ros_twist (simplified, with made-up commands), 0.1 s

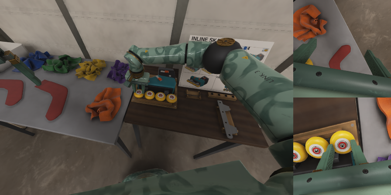R 548 -31 872, 0 -1 -100, 35 94 -1, 38. L 398 320 1108, 0 0 -100, -45 89 0, 110. Base. Camera 160 -12 1316, 60 -10 -80, -16 -99 0

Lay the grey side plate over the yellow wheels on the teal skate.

right_twist: {linear: {x: -0.053, y: -0.112, z: 0.086}, angular: {x: 0.08, y: -0.01, z: -0.43}}
right_gripper: {position: 0.038}
left_twist: {linear: {x: 0.000, y: 0.000, z: 0.000}, angular: {x: 0.00, y: 0.00, z: 0.00}}
left_gripper: {position: 0.110}
cmd_vel: {linear: {x: 0.000, y: 0.000}, angular: {z: 0.00}}
